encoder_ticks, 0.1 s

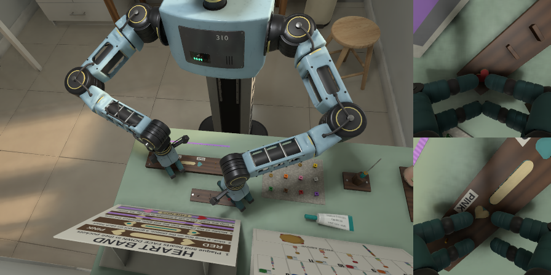R joints 69 39 -88 112 71 -86 25, 403 -105 9, 0 0 -100, 67 74 0, 18, tips 19 -17 109, 19 17 109, -19 17 109, -19 -17 109. L joints 67 39 -82 100 -109 86 -67, 461 139 6, 0 0 -100, -60 -80 0, 6, tips 19 10 109, 19 -11 109, -19 -7 108, -19 7 108. Torso joints 635. Base. Camera 726 203 862, -46 -22 -86, -26 96 -10
2835,2493,1049,3319,2851,1074,2335,18,19,-17,109,19,17,109,-19,17,109,-19,-17,109,2811,2494,1110,3183,810,3025,1289,6,19,10,109,19,-11,109,-19,-7,108,-19,7,108,635,0,0,2048

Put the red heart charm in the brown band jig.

2837,2492,1051,3320,2855,1071,2336,18,19,-17,109,19,17,109,-19,17,109,-19,-17,109,2811,2494,1110,3182,810,3024,1288,0,19,8,108,19,-8,107,-19,-6,107,-19,7,108,635,0,0,2048
